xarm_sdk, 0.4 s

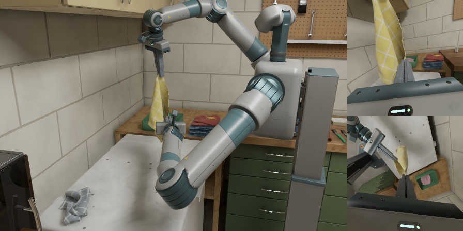R 569 25 439, 0 -27 -96, 89 -43 12, 2. L 525 35 226, 48 -88 -2, -88 -48 -1, 2. Base. Camera -35 1243 665, 38 -87 -30, -91 -40 1
right.set_servo_cartesian([568.8, 25.0, 438.9, 172.6, 14.0, 62.5])
right.set_gripper_position(12)
left.set_servo_cartesian([525.4, 34.8, 225.7, -157.2, -88.9, -83.9])
left.set_gripper_position(12)
base.move(0.0, 0.0, 0.0)

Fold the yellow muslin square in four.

right.set_servo_cartesian([561.1, 14.6, 433.7, 172.9, 6.6, 46.7])
right.set_gripper_position(0)
left.set_servo_cartesian([522.5, 55.2, 237.4, -173.4, -85.7, -78.0])
left.set_gripper_position(0)
base.move(0.0, -0.1, 0.0)
